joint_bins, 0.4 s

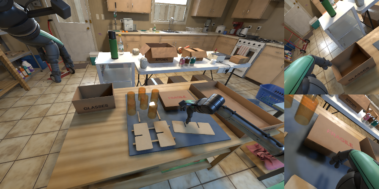R joints 3 59 2 121 35 -71 44, 485 -371 46, 3 -1 -100, 96 -28 3, 77, tips 15 1 124, 24 93 126, 6 93 125, -10 40 66, -21 39 59. L joints 87 37 -43 104 55 -107 45, 551 158 326, 0 0 -100, -100 0 0, 96, tips 15 12 123, 23 -106 124, 6 -106 125, -10 -40 66, -22 -39 60. Torso joints 208. Base. Head -14 28. Camera 163 -22 490, 77 -21 -61, -23 -97 4

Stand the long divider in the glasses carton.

127 132 136 133 135 122 127 203 128 128 128 128 128 128 128 128 128 128 128 128 128 128 128 128 128 128 128 128 128 128 255 128 128 128 128 128 128 128 128 128 128 128 128 128 128 128 128 128 128 128 128 128
